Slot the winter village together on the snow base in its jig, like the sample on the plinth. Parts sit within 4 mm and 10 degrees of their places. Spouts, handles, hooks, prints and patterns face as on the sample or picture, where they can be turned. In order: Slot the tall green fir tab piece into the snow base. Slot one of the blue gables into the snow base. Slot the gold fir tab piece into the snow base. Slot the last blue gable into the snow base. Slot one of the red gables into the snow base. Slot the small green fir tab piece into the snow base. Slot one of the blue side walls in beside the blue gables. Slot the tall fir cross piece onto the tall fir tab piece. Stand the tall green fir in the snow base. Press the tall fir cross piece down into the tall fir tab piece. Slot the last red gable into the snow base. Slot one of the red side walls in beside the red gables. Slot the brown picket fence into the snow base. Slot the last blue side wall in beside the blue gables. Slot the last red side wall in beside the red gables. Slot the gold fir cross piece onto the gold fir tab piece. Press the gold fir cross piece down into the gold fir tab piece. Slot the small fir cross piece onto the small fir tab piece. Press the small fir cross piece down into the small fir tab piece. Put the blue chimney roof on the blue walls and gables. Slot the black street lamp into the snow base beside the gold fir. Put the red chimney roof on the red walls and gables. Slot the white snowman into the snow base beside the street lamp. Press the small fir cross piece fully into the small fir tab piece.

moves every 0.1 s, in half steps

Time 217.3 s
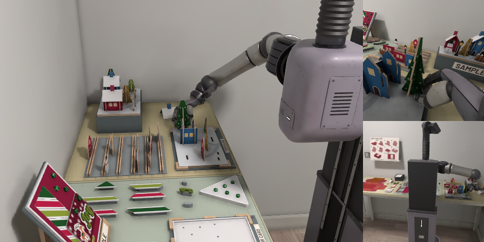C526 R504648548497578438400497500014t513526604i518552606m505553606r492535550e580572549

Ri502501500r500499504
Rr500499504
R500492503
R500486507503500500500
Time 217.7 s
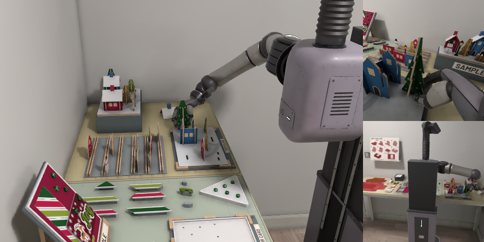C526 R504648548497578438400497500015t513526604i520553606m505553606r492534555e580572549

R497474515510498500500m500499500
R494462518517498500500
R494448518529496501500
R494436515537496500500
